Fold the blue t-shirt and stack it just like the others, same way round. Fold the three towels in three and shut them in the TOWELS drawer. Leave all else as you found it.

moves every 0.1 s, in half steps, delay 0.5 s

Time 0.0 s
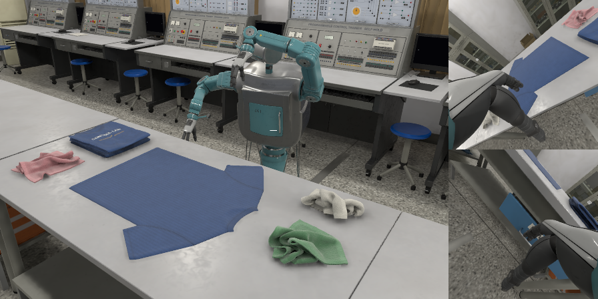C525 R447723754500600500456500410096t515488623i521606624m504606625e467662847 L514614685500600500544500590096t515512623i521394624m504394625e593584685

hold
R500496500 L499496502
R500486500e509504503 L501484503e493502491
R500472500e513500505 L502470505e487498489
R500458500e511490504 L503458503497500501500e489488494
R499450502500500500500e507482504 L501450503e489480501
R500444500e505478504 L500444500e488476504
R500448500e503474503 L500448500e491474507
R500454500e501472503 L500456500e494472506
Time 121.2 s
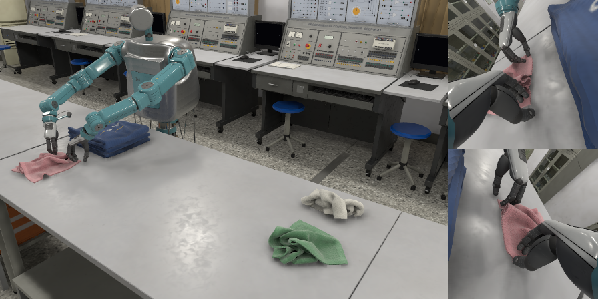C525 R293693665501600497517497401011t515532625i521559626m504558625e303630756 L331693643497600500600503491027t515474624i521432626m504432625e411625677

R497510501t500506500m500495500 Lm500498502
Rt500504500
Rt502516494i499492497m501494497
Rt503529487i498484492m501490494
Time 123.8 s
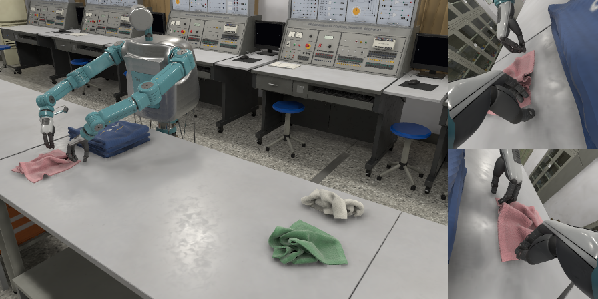C525 R286688670499600500517500401000t514543624i521550625m504549625e297629761 L331693643497600500600503491027t515474624i521432624m504432625e411625677

R446500539t501501499
R447502537i500499500
R450502536i500499500 Lm500498501
R455500533
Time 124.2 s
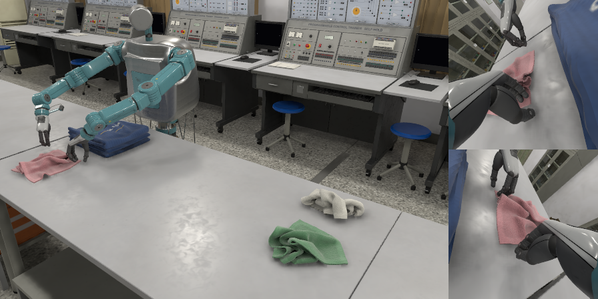C525 R278688677500600500517500401000t514544623i522550625m504549624e292629767 L331693643497600500600503491027t515474624i521432625m504432625e411625677

R458500530 Lm499498501
R464502526
R467502522
R472500520
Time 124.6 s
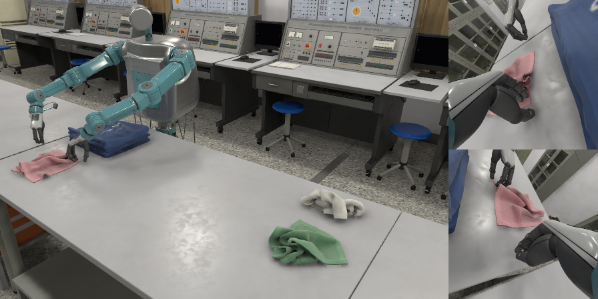C525 R267688685500600500517500401000t514542623i522551625m504550625e289629772 L331693643497600500600503491027t515474624i521432625m504431625e411625677

R478500516
hold
Rm500499500 Lm500499502
hold
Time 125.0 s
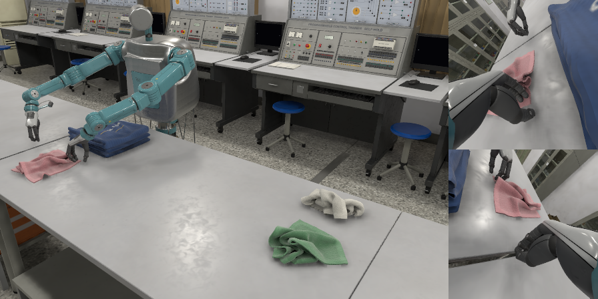C525 R259688691500600500517500401000t514542623i522551625m504550625e287629775 L331693643497600500600503491027t515474624i521432625m504431625e411625677

hold
hold
hold
R499502497
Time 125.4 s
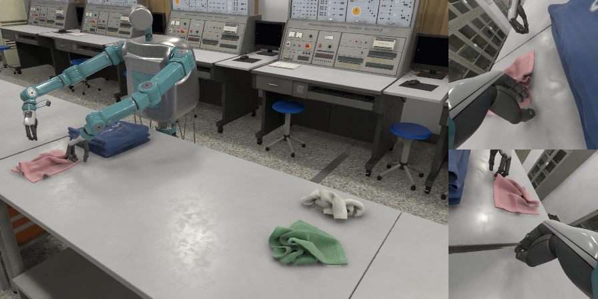C525 R256688693500600500517500401000t514542623i522551625m504549625e286628775 L331693643497600500600503491027t515474624i521432625m504432626e411625677

Ri499498500 Lm501498500
hold
Ri499498499
hold
Lm500499501
R504498495t500496501i500505501m500506501
R511496491t500480503i502519503m499522503
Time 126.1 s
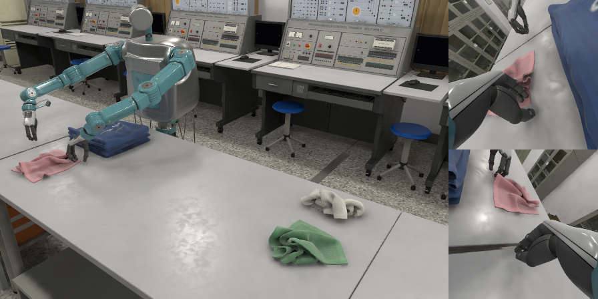C525 R256688693500600500517500401000t514542623i522551626m504549625e287628775 L331693643497600500600503491027t515474624i521432625m504432625e411625677

R518492485t500467501i502534501m499535502e499492497 Lm499499501
R519492483t500469500i500531500m501525500e499492496
R522490480t501481499i498518498m501514498e500494494
R527490478i498506498m501507498
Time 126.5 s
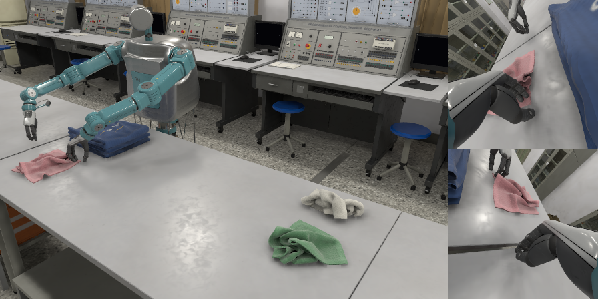C525 R257688692500600500517500401000t514541623i522553626m504552625e287628775 L331693643497600500600503491027t515474624i521432625m505432625e411625677

R530488474498500499500t501498500
R535488472
R541490468
R545490463
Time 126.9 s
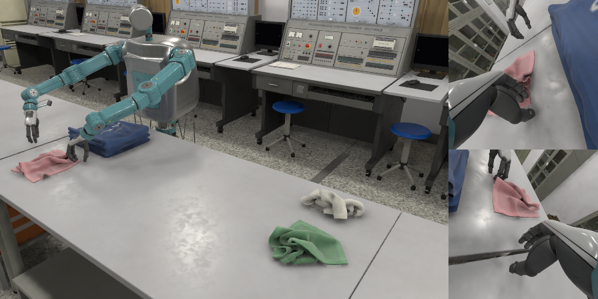C525 R261686689500600500517500401058t514510625i522585627m504581626e287627774 L331693643497600500600503491027t515474624i521432625m504432625e411625678

R547492461499498497500
R550494460
R551498456498500499500 Lm500499500
R554502455
